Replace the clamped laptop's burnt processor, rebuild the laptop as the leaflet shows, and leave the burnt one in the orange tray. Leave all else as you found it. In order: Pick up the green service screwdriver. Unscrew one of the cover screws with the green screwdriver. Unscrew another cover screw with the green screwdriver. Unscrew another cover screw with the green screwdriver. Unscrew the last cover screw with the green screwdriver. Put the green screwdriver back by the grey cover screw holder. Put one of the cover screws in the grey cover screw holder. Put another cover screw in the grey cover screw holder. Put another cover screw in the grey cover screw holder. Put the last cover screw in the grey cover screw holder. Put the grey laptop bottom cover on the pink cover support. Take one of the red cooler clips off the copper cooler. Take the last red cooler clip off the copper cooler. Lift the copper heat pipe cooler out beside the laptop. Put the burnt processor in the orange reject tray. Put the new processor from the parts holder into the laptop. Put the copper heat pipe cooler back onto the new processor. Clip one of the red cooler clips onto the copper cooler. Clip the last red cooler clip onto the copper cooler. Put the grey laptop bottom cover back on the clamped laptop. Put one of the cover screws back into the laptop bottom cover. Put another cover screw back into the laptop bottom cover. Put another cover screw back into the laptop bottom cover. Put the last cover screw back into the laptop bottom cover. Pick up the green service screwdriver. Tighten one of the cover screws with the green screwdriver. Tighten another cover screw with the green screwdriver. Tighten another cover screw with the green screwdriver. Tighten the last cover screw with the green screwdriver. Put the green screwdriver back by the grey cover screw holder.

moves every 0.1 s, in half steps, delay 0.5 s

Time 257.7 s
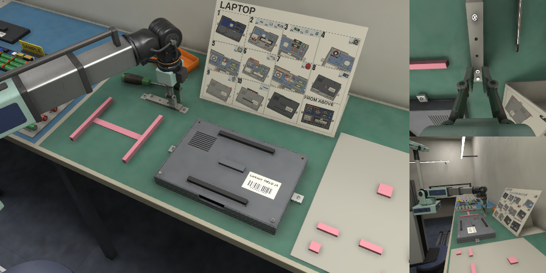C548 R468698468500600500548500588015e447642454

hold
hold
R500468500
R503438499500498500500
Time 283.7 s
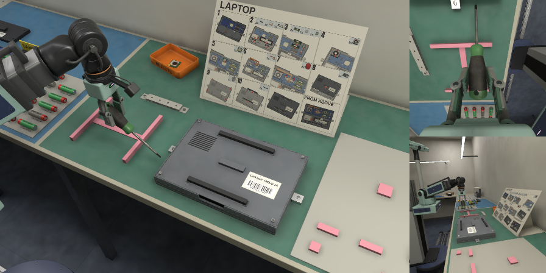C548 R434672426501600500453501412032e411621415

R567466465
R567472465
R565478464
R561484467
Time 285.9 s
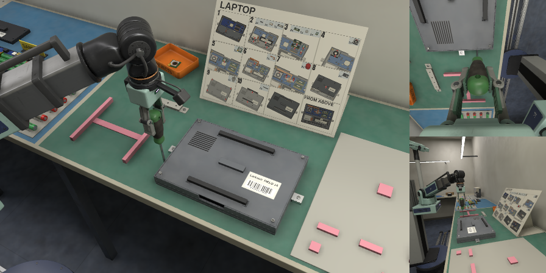C548 R462662409500600500452500412031e439612403

hold
hold
hold
R500498500501500503500
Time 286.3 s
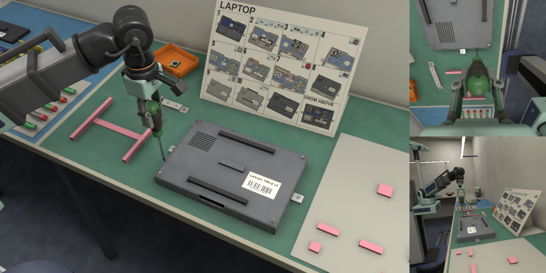C548 R462655409501600499452500412031e439607403

hold
hold
R500500500
R500500496
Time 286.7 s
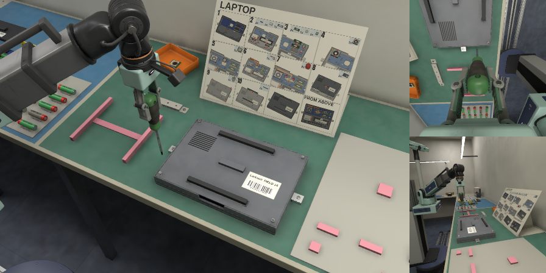C548 R462650409501600499452500412031e438602403

R499502476
R500506454
R498510436
R498514432
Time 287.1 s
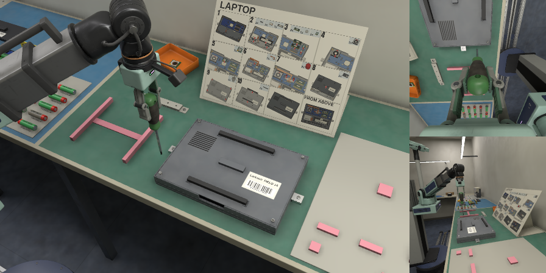C548 R462650409500600500452500412031e439601403

R498512447500498500500
R498508469
hold
hold
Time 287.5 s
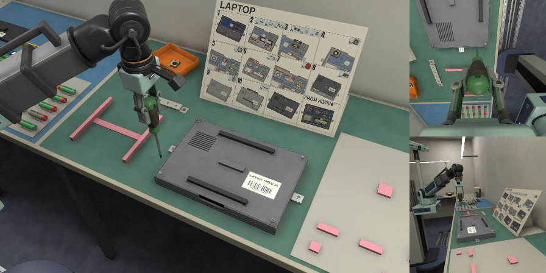C548 R461650405500600500452500412031e439602401

hold
hold
R500508500
R500516500500510500500
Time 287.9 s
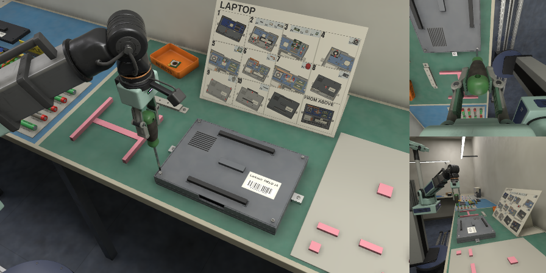C548 R461652398500600500453500412031e438603393

R500516500500550500500
R499510502500598500500
R499502502500636500500
R498502504500656500500
R498502504500664500500
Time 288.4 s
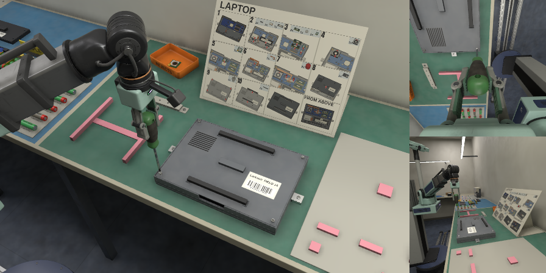C548 R461652397500600500453500412031e438604393

R500502504500666500500
R501502503500668500500
R503502503500668500500
R504502502500668500500
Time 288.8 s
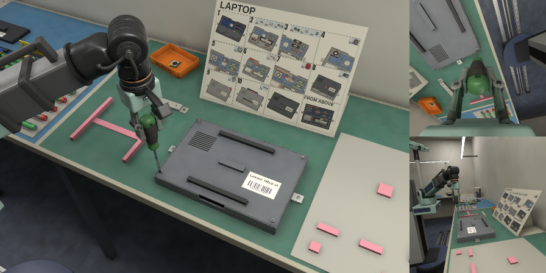C548 R461654398500600500417500445031e438605393

R504500502500668500500
R504500502500668500500
R504500502500668500500
R504500500500668500500
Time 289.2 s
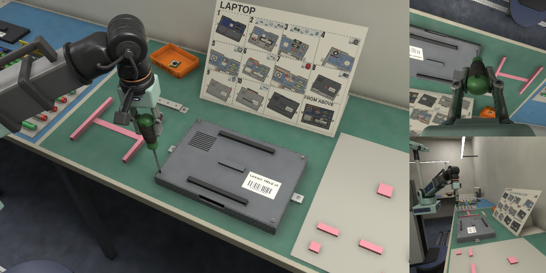C548 R461654398500600500404500530031e438605393

R503500499500668500500
R503500497500668500500
R503500497500668500500
R502500496500666500500
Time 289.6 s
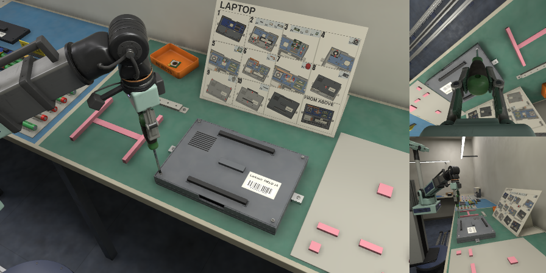C548 R462654398500600500463500593031e438605394

R502500496500666500500
R500500496500668500500
R500500496500668500500
R499500497500668500500
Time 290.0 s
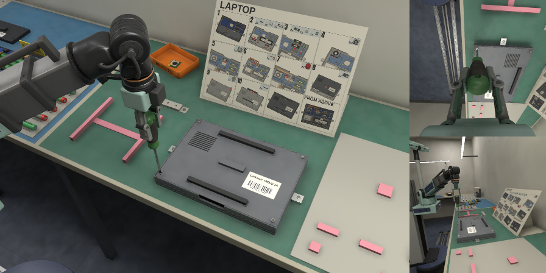C548 R462654398500600500550500587031e439605394

R499498497500660500500
R498492499500618500500
R498486499500562500500
R500486500500482500500
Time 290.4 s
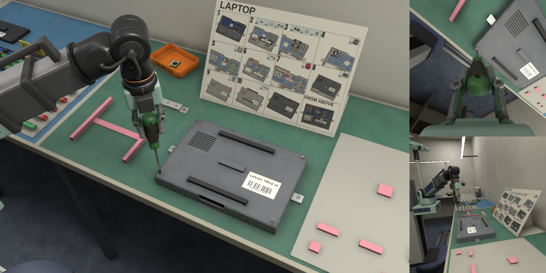C548 R462654398500600500596500527031e439605393

R502492501500414500500
R501498503500366500500
R501500503500344500500
R500500504500336500500
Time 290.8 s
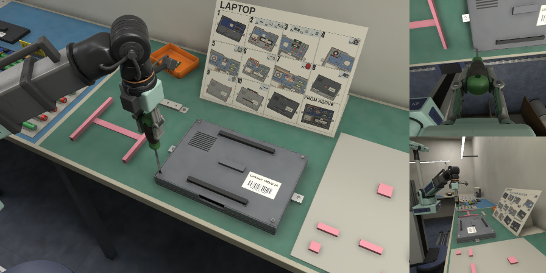C548 R462654397500600500581500442031e439605393

R500500504500334500500
R500500504500334500500
R498500504500334500500
R497498503500332500500
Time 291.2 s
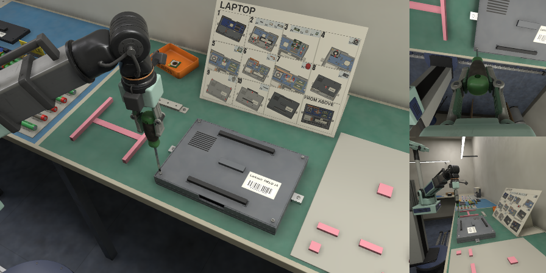C548 R462653397500600500598500479031e439604393

R497498503500332500500
R497498501500332500500
R496500500500332500500
R496500498500332500500
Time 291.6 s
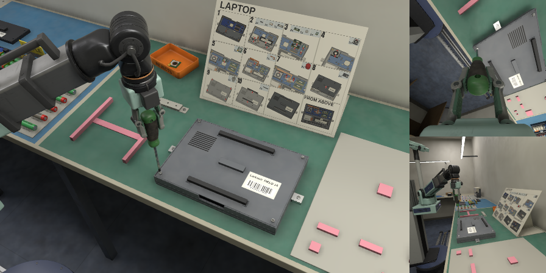C548 R462653398500600500578500562031e439604394

R496500498500332500500
R496500498500332500500
R496500498500332500500
R497500497500334500500
